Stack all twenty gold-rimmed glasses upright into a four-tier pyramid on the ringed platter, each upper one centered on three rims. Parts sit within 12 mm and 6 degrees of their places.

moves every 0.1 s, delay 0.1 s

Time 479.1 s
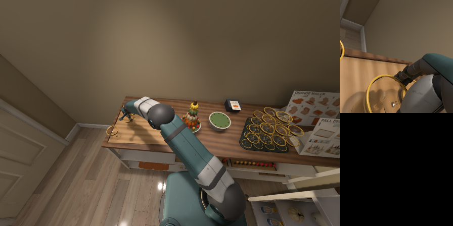C550 R417672387500600500431500572076t515503625i521596627m504593625e494575312

R533457511500505500500
R540465514500506500500
R545472516499507500500
R549479518499508500500
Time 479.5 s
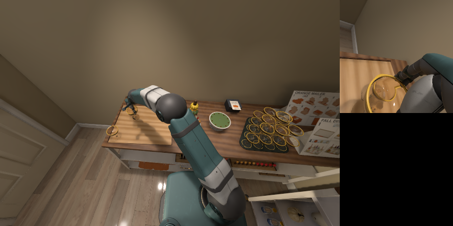C550 R431655392500600500437500578076t515503625i521596627m504593625e504562310

R551483519500508500500
R552485519500509500500
R552486519500509500500
R552487519500509499500
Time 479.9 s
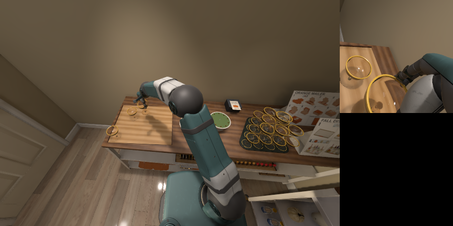C550 R453648400499600500448500586076t515503625i521596627m504593625e514555310

R553487518500509499500
R553487518500509500500
R553486517500509500500
R553486516500509499500
